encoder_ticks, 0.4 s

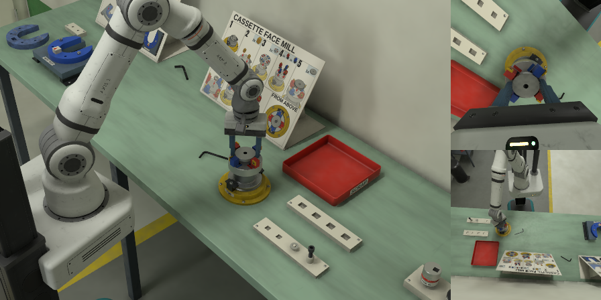R joints 27 27 116 -1 37 -60, 478 -220 133, 0 -1 -100, -55 83 -1, 57. Torso joints 539. Camera -615 -1025 1255, 60 48 -64, 63 -78 1
2361,2357,3363,2038,2466,1362,57,539

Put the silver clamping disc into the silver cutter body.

2361,2374,3368,2038,2443,1363,47,539
